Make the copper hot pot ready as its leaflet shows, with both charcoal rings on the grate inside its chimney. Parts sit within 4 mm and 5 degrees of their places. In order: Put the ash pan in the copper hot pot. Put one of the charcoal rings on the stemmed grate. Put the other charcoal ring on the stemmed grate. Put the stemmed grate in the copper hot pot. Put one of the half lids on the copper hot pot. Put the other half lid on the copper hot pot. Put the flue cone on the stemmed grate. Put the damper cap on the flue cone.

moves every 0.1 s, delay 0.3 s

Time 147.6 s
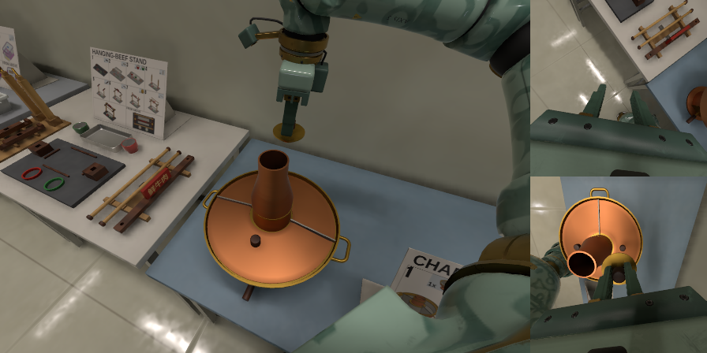C547 R511561340492600501518500598021e585520328 L383578275486588545595500530044e373548183 E472547

hold
R500499499
hold
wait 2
R499500496500500499500
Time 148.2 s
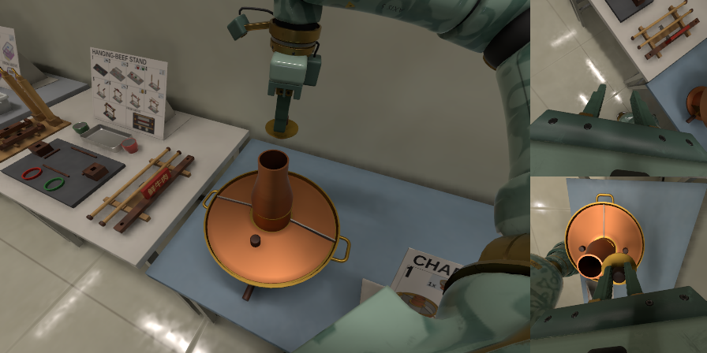C547 R508559339491600501516501599021e583518328 L383578275486588545595500530044e373548183 E472547

R498500491500500497500
R495500481500499495500
R492500473499499493500
R492502472498500491500
R493504476498500491500
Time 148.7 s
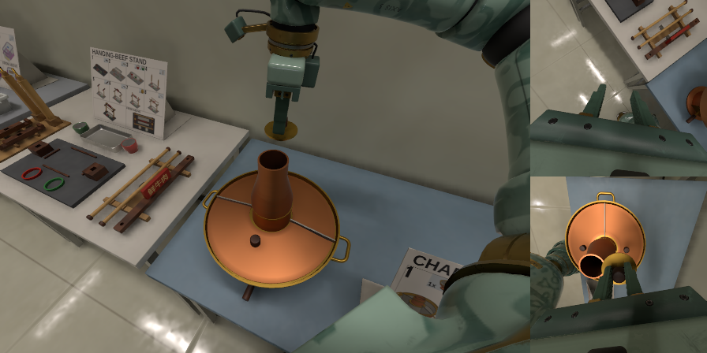C547 R508559337494600501516500599021e582517329 L383578275486588545595500530044e373548183 E472547

R495507485499500494500
R497509494500500497500
R499508499500500504500
R499506500501500510500
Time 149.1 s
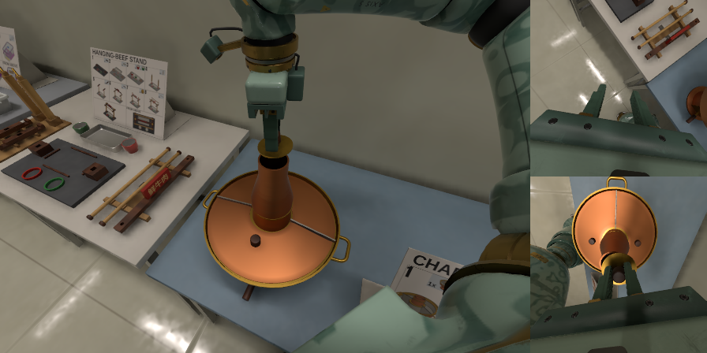C547 R504560326506600499515500599021e573511329 L383578275486588545595500530044e373548183 E472547

R501505499502500511500
R501504499502500509500
R501503500500500506500
R501502500
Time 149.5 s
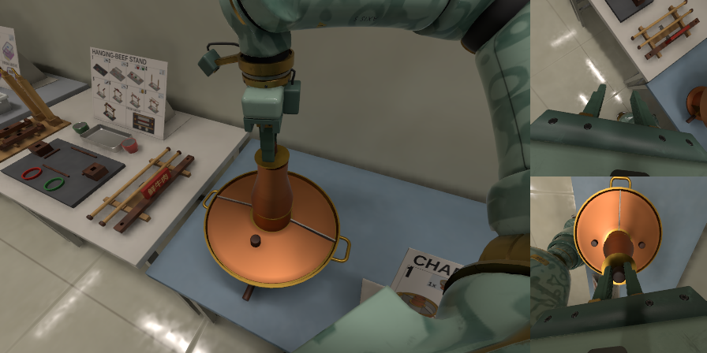C547 R503564324502600500516500599021e574514330 L383578275486588545595500530044e373548183 E472547

hold
R500502500500500500500
hold
hold
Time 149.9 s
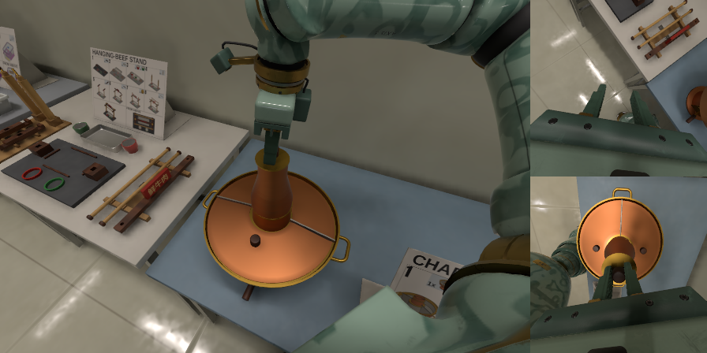C547 R504565324492600501516500599021e579518330 L383578275486588545595500530044e373548183 E472547

R500500500
hold
hold
hold
R500499500
hold
hold
hold
R500500499500500500524
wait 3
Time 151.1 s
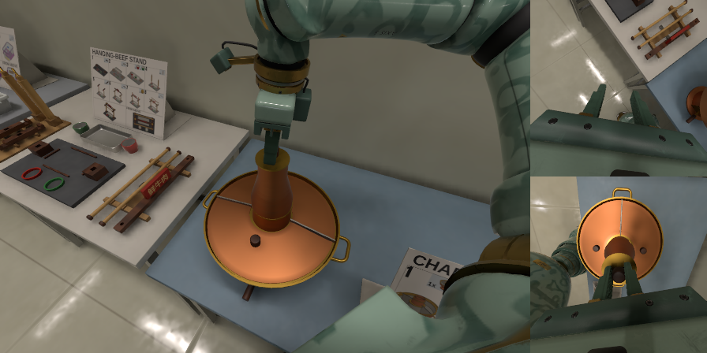C547 R504565324492600501516500599021e579518330 L383578275486588545595500530044e373548183 E472547

R501499500
R501497500
R501493500
R500484498
R499477495
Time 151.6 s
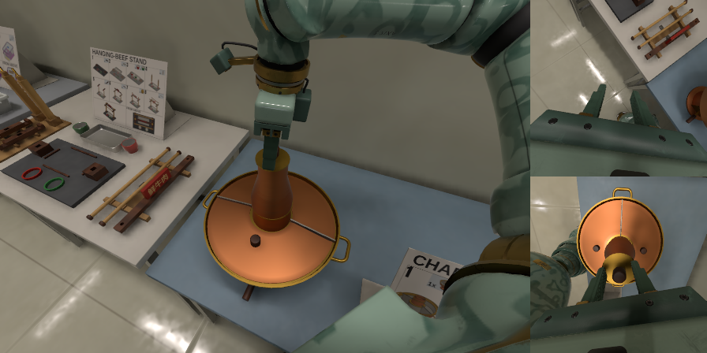C547 R504565324492600501516500599045e579518330 L383578275486588545595500530044e373548183 E472547

R496474487
R491476477
R486480467
R483485460
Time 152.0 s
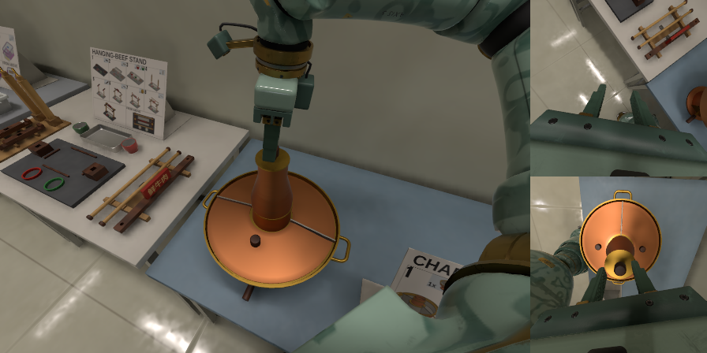C547 R504558323492600501516500599045e579514328 L383578275486588545595500530044e373548183 E472547

R482488459500500500500
R483490462
R488493472
R493495483
